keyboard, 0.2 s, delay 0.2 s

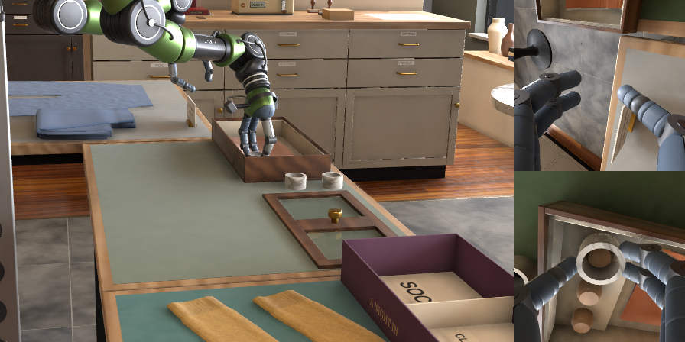R 14 489 1923, 0 100 0, -51 0 86, 38, tips 0 -28 145, 12 27 146, -12 28 146. L -149 392 2320, 55 83 12, -81 56 -17, 35, tips 0 27 146, 12 -26 146, -12 -26 146. Base. Camera 545, 1 27 96, 100 -2 0

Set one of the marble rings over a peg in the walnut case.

R> x15 thumb 0 -5 2 index 0 4 1 middle 0 4 1 L> x1
